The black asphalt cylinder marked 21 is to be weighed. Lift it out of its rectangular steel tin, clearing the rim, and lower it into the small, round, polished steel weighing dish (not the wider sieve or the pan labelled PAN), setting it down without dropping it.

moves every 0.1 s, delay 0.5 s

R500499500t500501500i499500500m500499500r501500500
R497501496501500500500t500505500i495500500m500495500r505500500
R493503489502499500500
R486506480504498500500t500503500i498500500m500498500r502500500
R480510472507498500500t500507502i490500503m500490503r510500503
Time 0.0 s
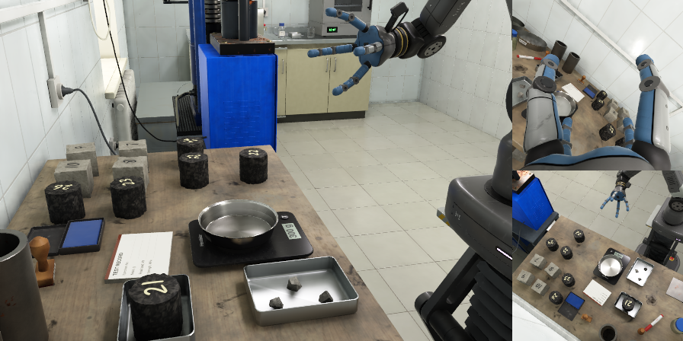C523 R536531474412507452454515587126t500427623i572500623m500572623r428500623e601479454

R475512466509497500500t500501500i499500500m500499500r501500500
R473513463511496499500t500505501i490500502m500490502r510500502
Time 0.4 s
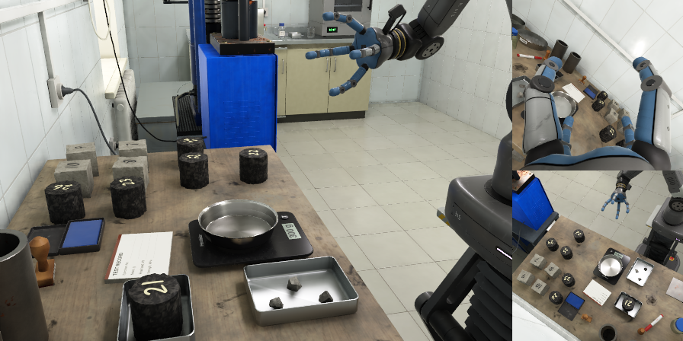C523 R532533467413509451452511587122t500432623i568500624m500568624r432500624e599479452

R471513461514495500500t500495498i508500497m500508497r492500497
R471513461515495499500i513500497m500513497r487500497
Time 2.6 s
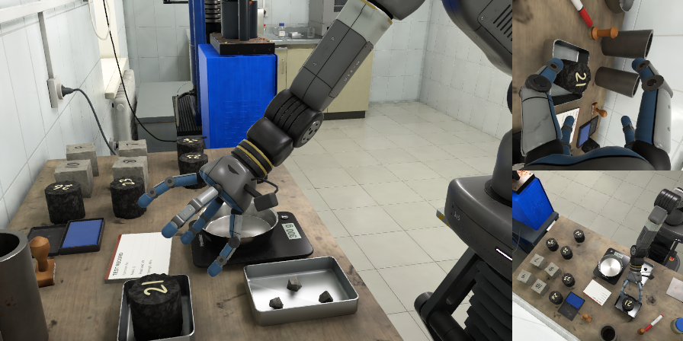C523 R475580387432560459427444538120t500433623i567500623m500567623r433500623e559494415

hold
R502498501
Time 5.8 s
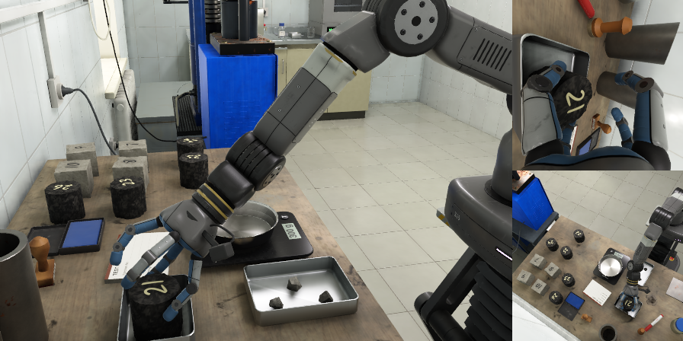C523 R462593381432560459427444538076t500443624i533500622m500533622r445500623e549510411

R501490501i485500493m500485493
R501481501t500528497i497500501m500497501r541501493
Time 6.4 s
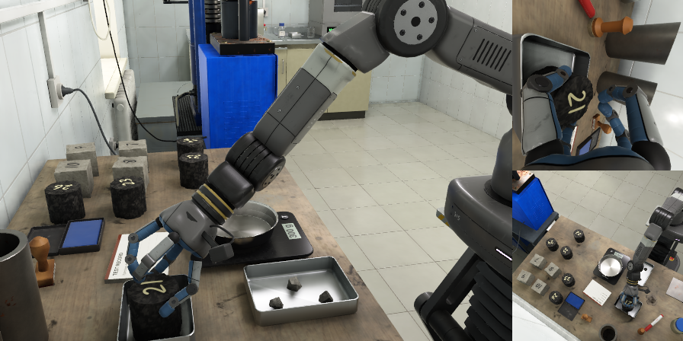C523 R461591381432560459427444539048t500446623i507500612m500507612r445500623e549509411

R501486501r541502493
R501494501r541502493
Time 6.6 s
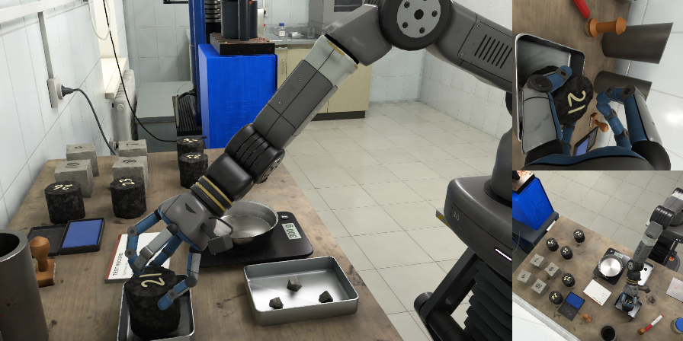C523 R461584381432560459427443539049t500446623i509500614m500508614r445500623e551506411

Ri499500500m500499500r541502493
Rr541502493
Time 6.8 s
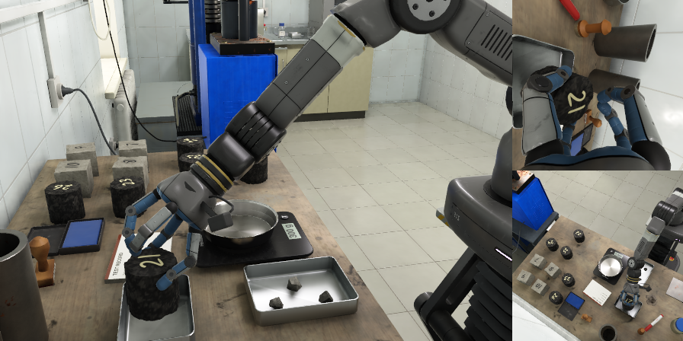C523 R462578381432560459427444539049t500446623i508500614m500508614r445500623e554501411

Rr541502493
Rr541503492
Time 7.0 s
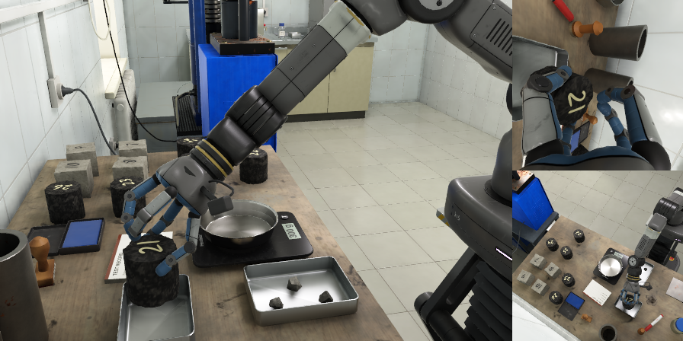C523 R461576381432560459427444539049t500446623i508500614m500508613r445500623e555500412

R503498501r541503492
R504498500i499500499r541503492
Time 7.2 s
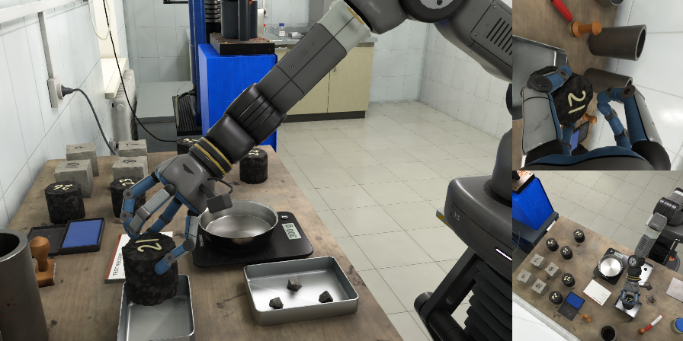C523 R461576381432560459427444539049t500446623i508500614m500508613r445500623e555500412

Rr541503492
Rr541503492
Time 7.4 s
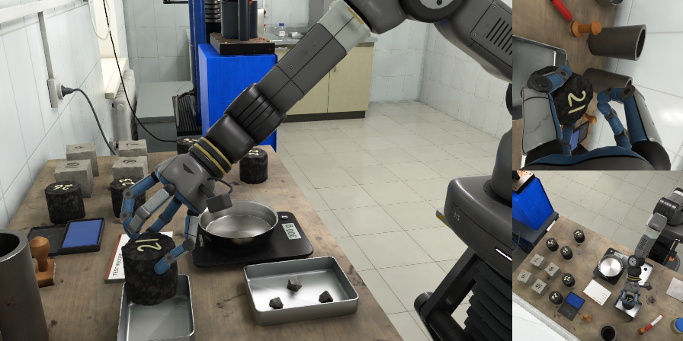C523 R461576381432560459427443539049t500446623i508500614m500508614r445500623e555500412

R502497502r541504492
Rr541504493
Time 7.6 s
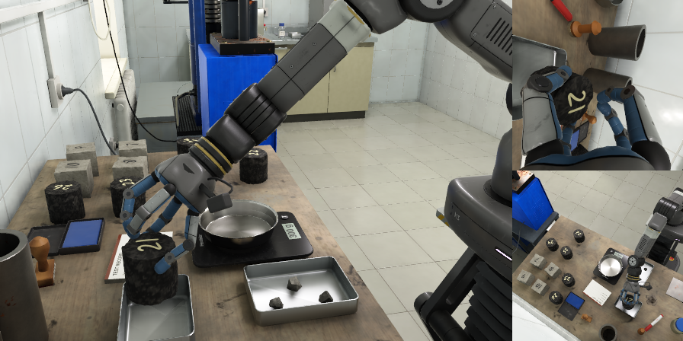C523 R461576381432560459427443539049t500446623i508500614m500508614r445500623e555500412

R504496505r541504493
R507494511r541504493
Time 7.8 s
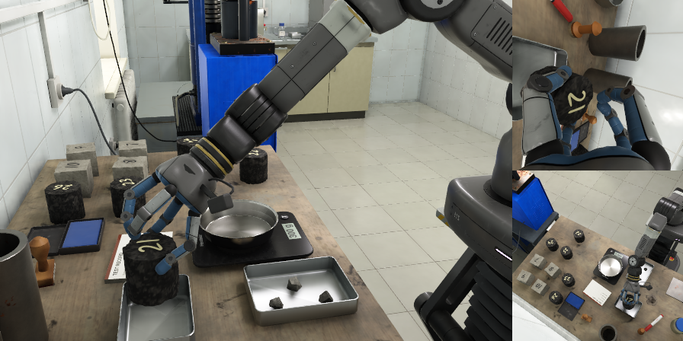C523 R462576381432560459427443539049t500446623i508500614m500508614r445500623e555499411

R511492521500501500500r541504492
R515490531501503499500r541504492
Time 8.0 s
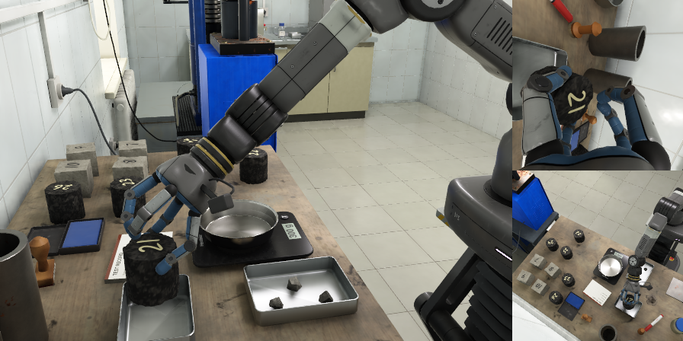C523 R462576381432560459427443539049t500446623i508500614m500508614r445500623e555499412

R518490537501505499500r541505492
R520491541500507500500r541505493
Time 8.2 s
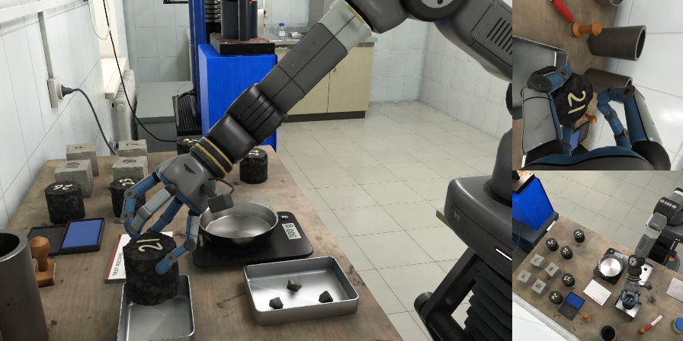C523 R462576382432560459427443539049t500446623i508500614m500508614r445500623e555499412

R521494543500508500500r541505492
R521496543501509500500r541505492
